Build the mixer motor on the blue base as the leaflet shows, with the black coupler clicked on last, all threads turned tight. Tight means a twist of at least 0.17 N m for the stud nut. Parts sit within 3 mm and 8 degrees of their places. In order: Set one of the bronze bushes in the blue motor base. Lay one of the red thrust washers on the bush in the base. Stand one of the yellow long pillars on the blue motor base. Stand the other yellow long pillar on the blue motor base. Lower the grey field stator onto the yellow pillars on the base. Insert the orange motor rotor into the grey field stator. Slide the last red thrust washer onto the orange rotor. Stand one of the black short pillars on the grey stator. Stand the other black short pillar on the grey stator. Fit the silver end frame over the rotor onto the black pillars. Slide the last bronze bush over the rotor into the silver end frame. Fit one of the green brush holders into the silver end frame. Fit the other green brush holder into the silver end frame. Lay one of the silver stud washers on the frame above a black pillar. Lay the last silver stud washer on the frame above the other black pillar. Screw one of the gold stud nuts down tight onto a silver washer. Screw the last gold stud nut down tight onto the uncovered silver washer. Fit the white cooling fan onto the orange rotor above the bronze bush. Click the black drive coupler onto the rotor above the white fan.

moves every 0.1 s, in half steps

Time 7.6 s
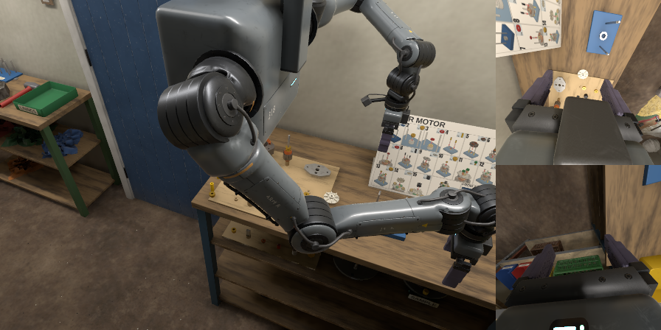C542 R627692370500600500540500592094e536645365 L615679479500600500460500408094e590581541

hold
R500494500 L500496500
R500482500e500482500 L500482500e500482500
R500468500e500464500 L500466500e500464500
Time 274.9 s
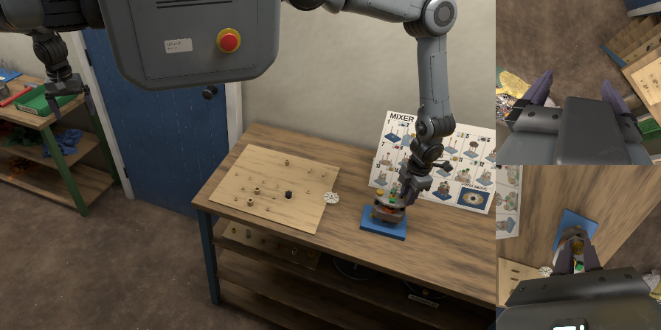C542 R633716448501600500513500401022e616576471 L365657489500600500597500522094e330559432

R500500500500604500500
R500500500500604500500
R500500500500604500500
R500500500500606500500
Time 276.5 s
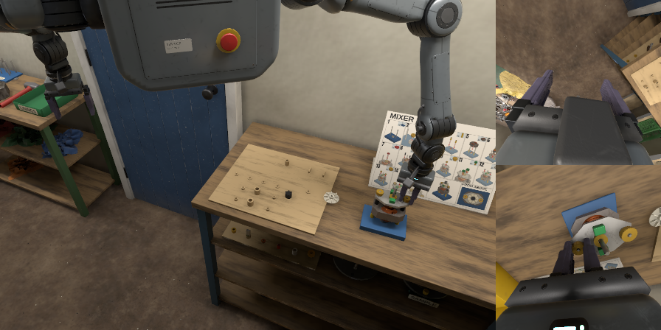C542 R633716448499600500415500553022e617575467 L365657489500600500597500522094e330559432

R502500501500548500500e499502502
R502498501500530500500
hold
hold
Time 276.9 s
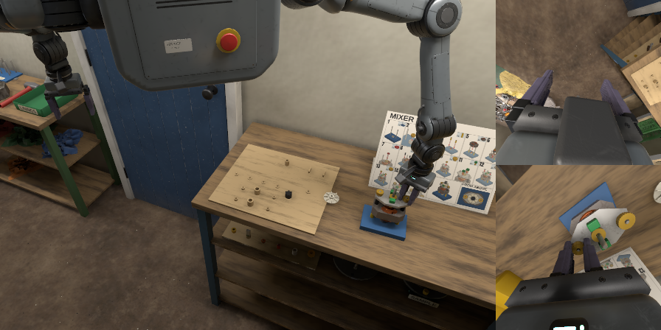C542 R633716448499600500429500571022e617575467 L365657489500600500597500522094e330559432

R502498501500500500510
R502498501500500500509
hold
hold
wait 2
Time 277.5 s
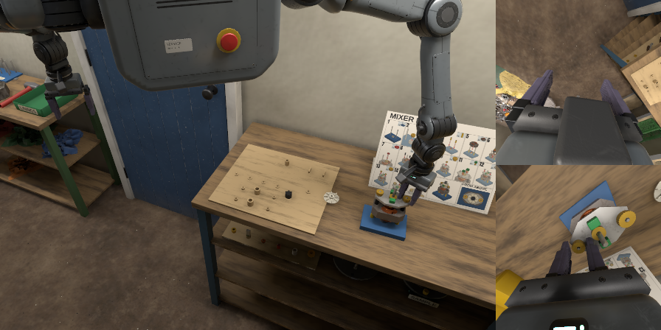C542 R633716448499600500429500571031e617575468 L365657489500600500597500522094e330559432

R496502498
hold
hold
hold
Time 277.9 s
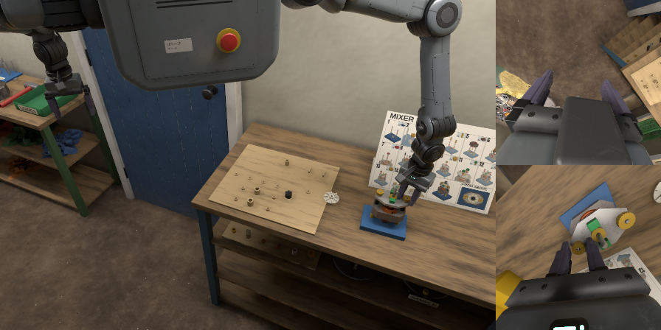C542 R633716448499600500429500571031e617575467 L365657489500600500597500522094e330559432

R500500500500452500500
R500500500500404500500
R500500500500388500500
R500500500500386500500
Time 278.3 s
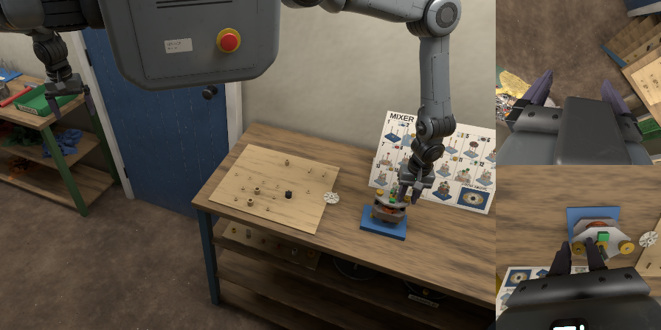C542 R633716448500600499400500509031e616575468 L365657489500600500597500522094e330559432

R502500501500386500500
R502500501500388500500
R500500500500390500500
R500500500500398500482
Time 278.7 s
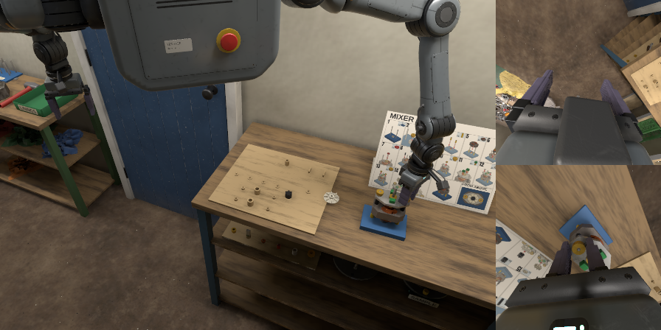C542 R633716448500600499427499431031e616575469 L365657489500600500597500522094e330559432

R500500500500436500500
R500500500500474500500
hold
hold
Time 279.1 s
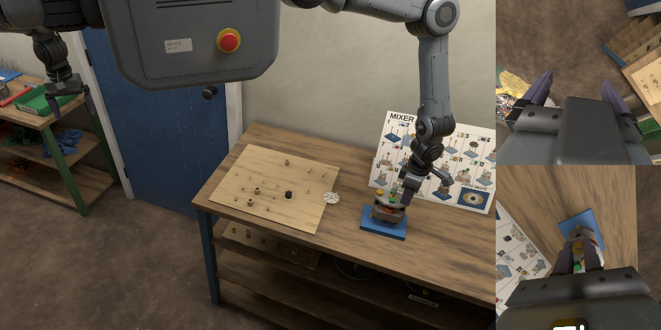C542 R633716448500600499443499418021e616575469 L365657489500600500597500522094e330559432

hold
hold
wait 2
R502500501500550500500
R502500501500600500500e500500500
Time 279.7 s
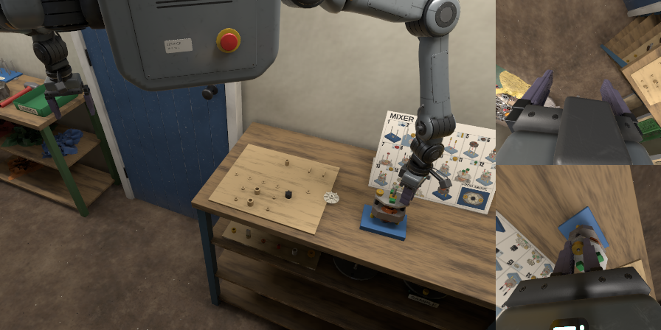C542 R633716448500600499423499436021e616575469 L365657489500600500597500522094e330559432

R502500501500614500500
R502500501500616500500
R502500501500618500500
R502500501500610500500
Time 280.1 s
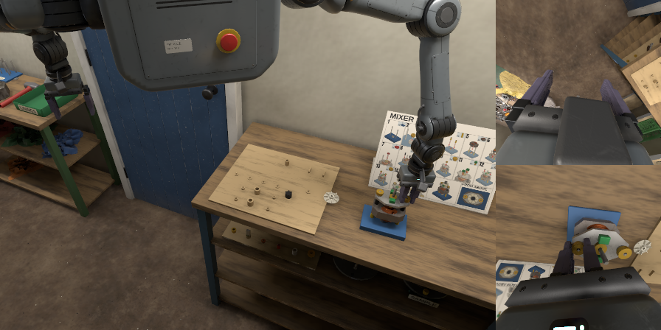C542 R633716448499600500401499517022e616575468 L365657489500600500597500522094e330559432

R502500501500568500500
R502500501500526500500
hold
hold
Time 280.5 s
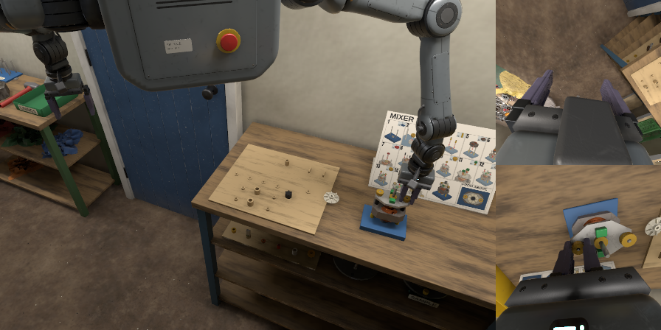C542 R633716448499600500407499537022e616575468 L365657489500600500597500522094e330559432

R500498500500514500500
R500498500500526500500
R500500500500520500500
hold
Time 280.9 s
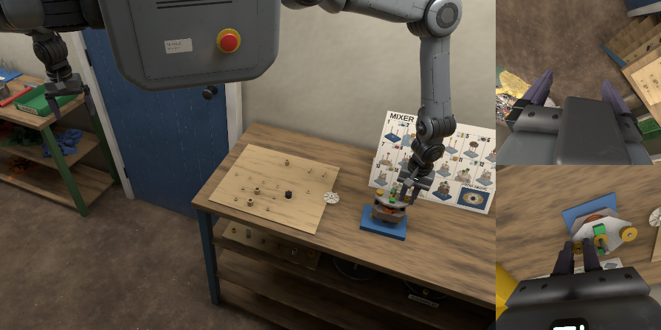C542 R633716448499600500413500548021e617575467 L365657489500600500597500522094e330559432

hold
R501500498500534500500
R501500498500562500500
R500500500500542500500
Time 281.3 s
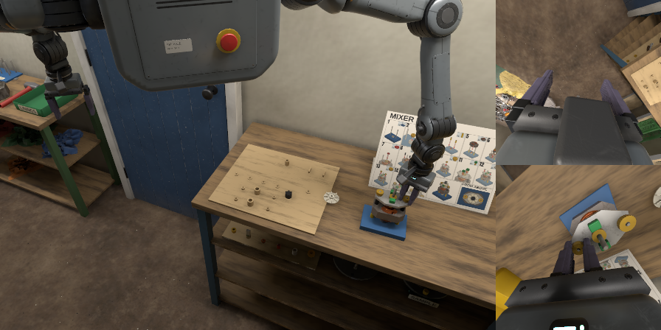C542 R633716448499600500428500569021e617575467 L365657489500600500597500522094e330559432

R502500501500516500500
hold
hold
R500500500500504500510
hold
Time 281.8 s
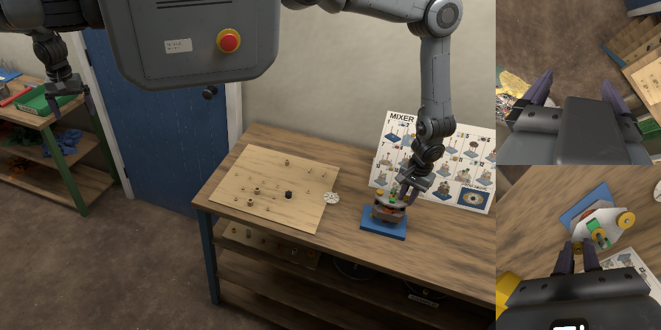C542 R633716448499600500430500571021e617575467 L365657489500600500597500522094e330559432

hold
hold
R500500500
hold
hold
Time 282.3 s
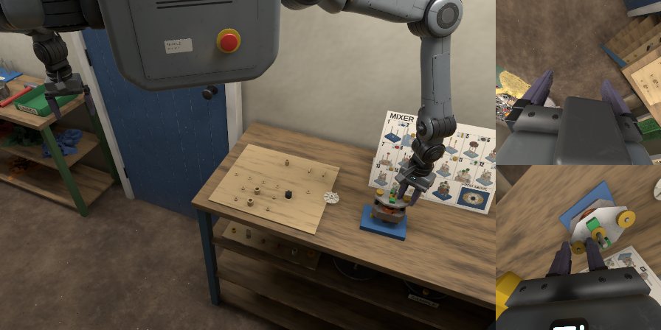C542 R633716448499600500431500572031e617575467 L365657489500600500597500522094e330559432

R500486500
R500468500
R502442501
R497422501500498500500
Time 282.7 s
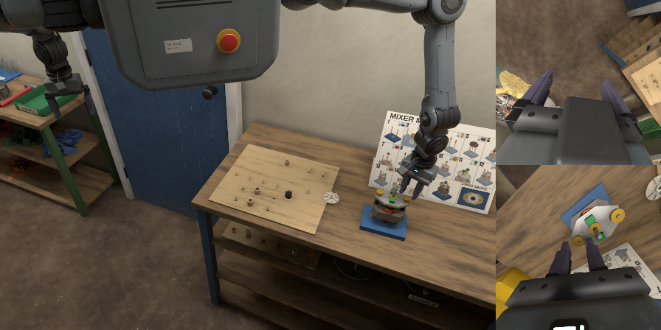C542 R633706448500600500431500572031e618568470 L365657489500600500597500522094e330559432

R488420508500490500500
R473436519499480502540
R447466534501464503500
R425496547502446501500
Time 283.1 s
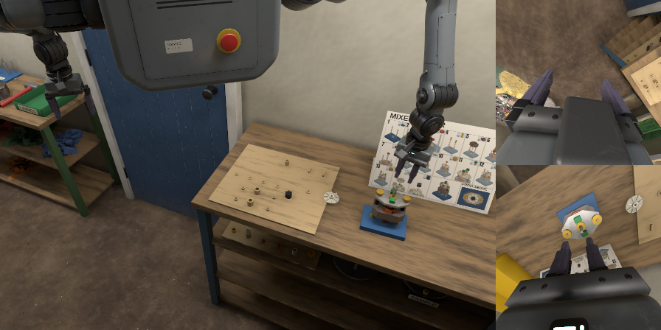C542 R624695454499600500417499556031e618554476 L365657489500600500597500522094e330559432

R408520555500434500500
R403534562500428500500
R404548560500426500500
R410562556500428500500
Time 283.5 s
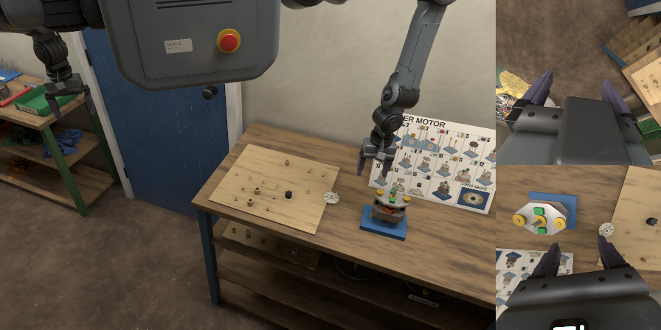C542 R603704467499600500400499503071e618558476 L365657489500600500597500522094e330559432

R419576551500432500500
R425586545501436498500e484596491
R431594541501440498500e474604494
R440598540500446500500
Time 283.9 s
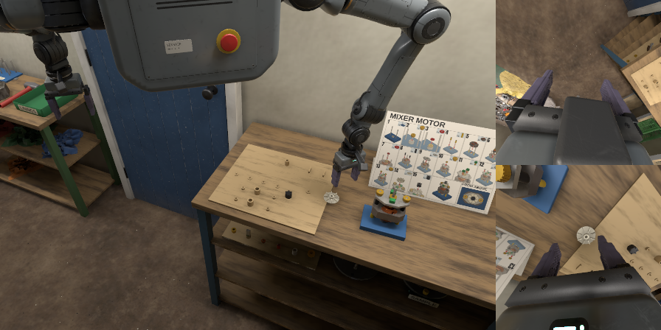C542 R587724477500600500410500456071e614579474 L365657489500600500597500522094e330559432

R457594526500458500500
R471584518500472500500
R486560507500486500500
R497536503
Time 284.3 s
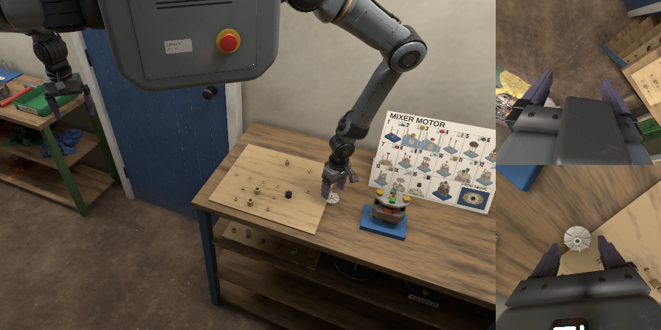C542 R582740481500600500420500441071e606598473 L365657489500600500597500522094e330559432

R503516499
R500504500
hold
hold
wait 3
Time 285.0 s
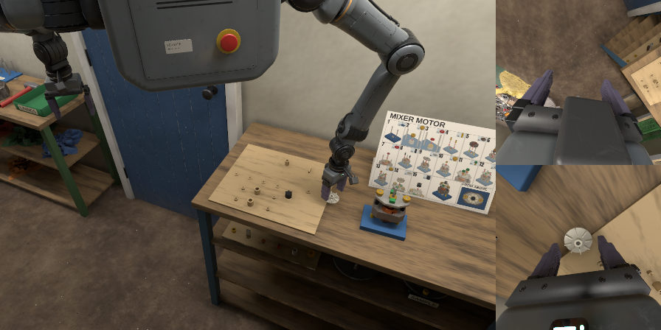C542 R582741481500600500419500441071e605599472 L365657489500600500597500522094e330559432

R500514500
R499528502
R497530501
R500522500501498498480
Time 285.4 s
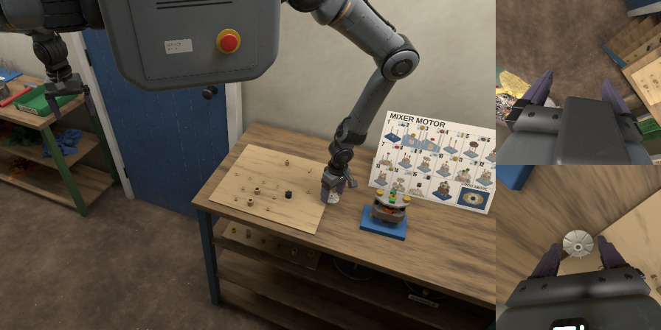C542 R582746481500600500419500441071e602603472 L365657489500600500597500522094e330559432

R500512500
R500506500500500500500
hold
hold
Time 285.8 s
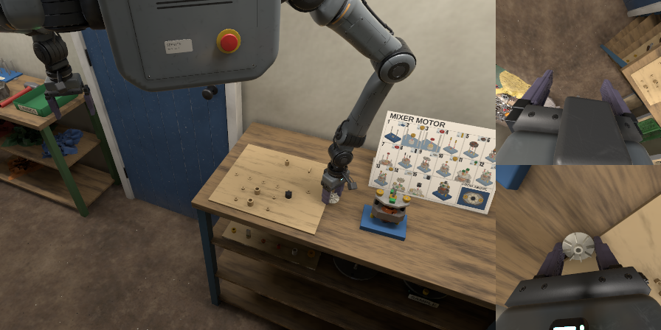C542 R582748481500600500420500440057e601605472 L365657489500600500597500522094e330559432

hold
hold
R500486500
R500464500
R505432498
